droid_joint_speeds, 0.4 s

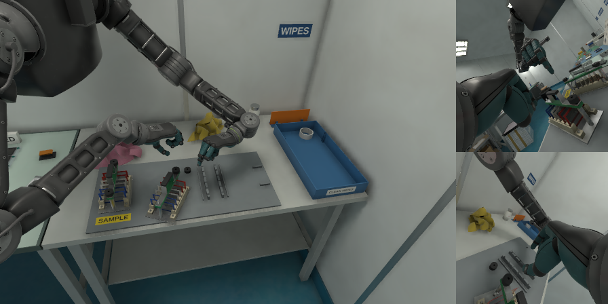R joints 3 45 -66 136 158 49 -129, 299 -6 1001, 30 24 -92, 73 57 38, 25, tips 15 19 124, 15 75 125, 6 44 74, -10 40 66. L joints 39 9 -55 50 114 -98 -110, 391 -25 956, -46 -49 -74, 53 52 -67, 0, tips 21 -44 80, 17 -47 124, 6 -44 74, -10 -40 66. Torso joints 519. Base. Camera 484 -706 1568, 0 78 -63, 100 5 5

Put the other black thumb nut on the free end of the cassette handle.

[0.06, -0.79, -0.03, -0.38, 0.05, 0.91, -0.06, 0.74, 0.000, 0.000, 0.000, 0.000, 0.000, 0.000, 0.000, 0.000, 0.000, 0.000, 0.000, 0.000, -0.01, -0.03, 0.06, -0.10, 0.06, 0.01, 0.02, 1.00, 0.000, 0.000, 0.000, 0.000, 0.000, 0.000, 0.000, 0.000, 0.000, 0.000, 0.000, 0.000, -0.001, 0.000, 0.000, 0.000]
